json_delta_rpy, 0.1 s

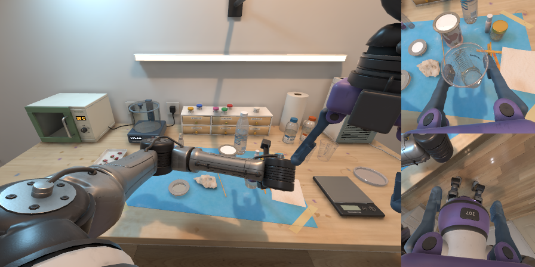R 371 67 353, 0 0 -100, 0 -100 0, 100. L 559 292 106, 52 58 -63, 78 -62 8, 61. Camera 102 66 519, 60 64 -48, 73 -69 0

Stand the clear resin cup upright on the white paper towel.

{"left": {"position": {"x": 18.6, "y": -14.4, "z": -1.7}, "rotation": {"roll": 1.6, "pitch": -0.6, "yaw": -1.7}, "grip": 0.58}}
